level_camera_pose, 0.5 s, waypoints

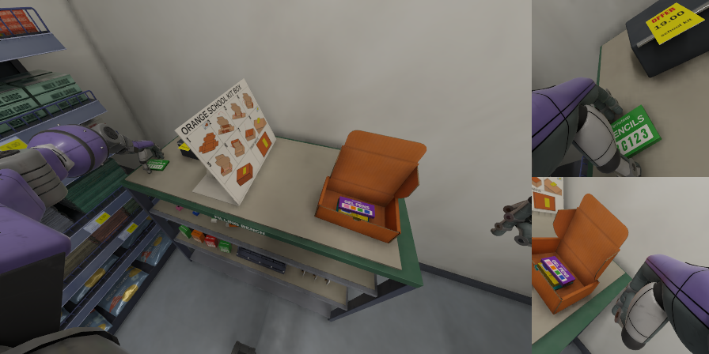R 436 306 154, 0 98 21, 0 -21 98, 0, tips 21 44 80, 17 48 125, 6 43 75, -10 40 66. L -462 491 553, 0 100 3, -12 3 -99, 74, tips 15 -3 124, 21 -91 125, 4 -91 125, -12 -92 121. Base. Head 20 46. Camera 1394, 0 72 69, 100 0 0
R609577288500598521500479598000t500500500i500500500m500500500r500500500 L385623388500600503488503401074t500500500i500500500m500500500r500500500 B500500500 E500500

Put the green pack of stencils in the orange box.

R609576289i500499500 L384624388500600503488503401051t500494500i500510500m500508500r500509500
